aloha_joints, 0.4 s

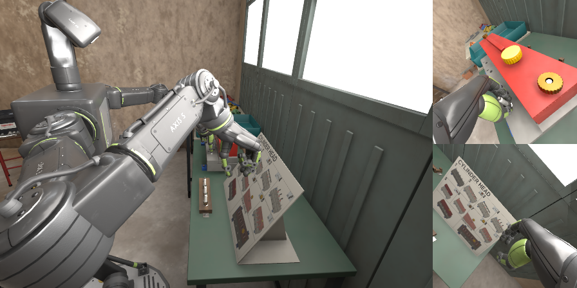R joints 103 81 -77 125 81 -84 44, 412 -327 1136, -1 0 -100, 100 1 -1, 25, tips 15 27 124, 24 67 126, 6 67 125, -10 40 66, -21 39 60. L joints 86 38 -102 100 50 -95 134, 539 233 927, 16 -4 -99, -42 -91 -3, 8, tips 15 -32 124, 23 -54 125, 5 -57 126, -10 -43 56, -22 -42 51. Torso joints 449. Base. Camera 204 -732 1403, 32 86 -40, 94 -34 3
[1.509, 0.657, -1.786, 1.737, 0.868, -1.659, 2.335, 0.09, 0.015, -0.032, 0.124, 0.023, -0.054, 0.125, 0.005, -0.057, 0.126, -0.010, -0.043, 0.056, -0.022, -0.042, 0.051, 1.799, 1.409, -1.342, 2.179, 1.415, -1.460, 0.765, 0.26, 0.015, 0.027, 0.124, 0.024, 0.067, 0.126, 0.006, 0.067, 0.125, -0.010, 0.040, 0.066, -0.021, 0.039, 0.060, 0.449, 0.000, 0.000, 0.000]

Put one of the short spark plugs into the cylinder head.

[1.509, 0.658, -1.785, 1.738, 0.869, -1.660, 2.335, 0.10, 0.016, -0.031, 0.124, 0.024, -0.057, 0.125, 0.006, -0.059, 0.126, -0.010, -0.043, 0.055, -0.021, -0.041, 0.051, 1.800, 1.409, -1.342, 2.179, 1.415, -1.460, 0.765, 0.26, 0.015, 0.027, 0.124, 0.024, 0.067, 0.126, 0.006, 0.067, 0.125, -0.010, 0.040, 0.066, -0.021, 0.039, 0.060, 0.449, 0.000, 0.000, 0.000]
